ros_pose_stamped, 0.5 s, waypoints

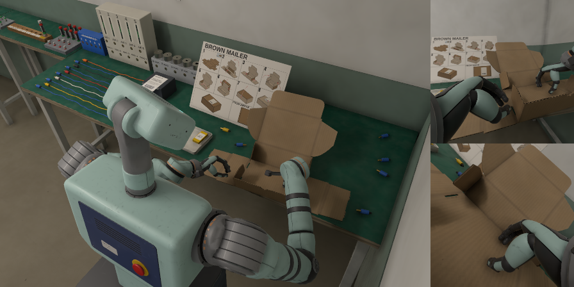R 547 -154 15, 0 13 -99, 98 19 2, 39, tips 13 13 104, 18 66 105, 4 65 105. L 429 28 66, 28 -68 -68, -96 -20 -19, 6, tips 13 -32 101, 17 -50 103, 4 -51 102. Base. Camera -280 -434 1037, 59 42 -70, 54 -84 -5
right_pose: {position: {x: 0.5469, y: -0.1544, z: 0.0154}, orientation: {x: -0.634, y: -0.771, z: -0.050, w: 0.042}}
right_gripper: {position: 0.0394}
right_thumb: {thumb_x: 0.0130, thumb_y: 0.0134, thumb_z: 0.1041}
right_index: {index_x: 0.0177, index_y: 0.0657, index_z: 0.1050}
right_middle: {middle_x: 0.0039, middle_y: 0.0650, middle_z: 0.1049}
left_pose: {position: {x: 0.4292, y: 0.0282, z: 0.0657}, orientation: {x: 0.687, y: -0.607, z: 0.357, w: 0.178}}
left_gripper: {position: 0.0058}
left_thumb: {thumb_x: 0.0128, thumb_y: -0.0325, thumb_z: 0.1014}
left_index: {index_x: 0.0173, index_y: -0.0504, index_z: 0.1032}
left_middle: {middle_x: 0.0036, middle_y: -0.0514, middle_z: 0.1023}
base: {forward: 0.0000, left: 0.0000, turn_left: 0.000}

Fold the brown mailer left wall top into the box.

right_pose: {position: {x: 0.5462, y: -0.1539, z: 0.0045}, orientation: {x: -0.633, y: -0.771, z: -0.047, w: 0.052}}
right_gripper: {position: 0.0476}
right_thumb: {thumb_x: 0.0133, thumb_y: 0.0114, thumb_z: 0.1042}
right_index: {index_x: 0.0179, index_y: 0.0651, index_z: 0.1050}
right_middle: {middle_x: 0.0027, middle_y: 0.0771, middle_z: 0.1079}
left_pose: {position: {x: 0.4213, y: 0.0783, z: 0.0605}, orientation: {x: 0.761, y: -0.547, z: 0.347, w: 0.027}}
left_gripper: {position: 0.0432}
left_thumb: {thumb_x: 0.0126, thumb_y: -0.0116, thumb_z: 0.1044}
left_index: {index_x: 0.0173, index_y: -0.0671, index_z: 0.1054}
left_middle: {middle_x: 0.0036, middle_y: -0.0664, middle_z: 0.1048}
base: {forward: 0.0000, left: 0.0001, turn_left: 0.001}
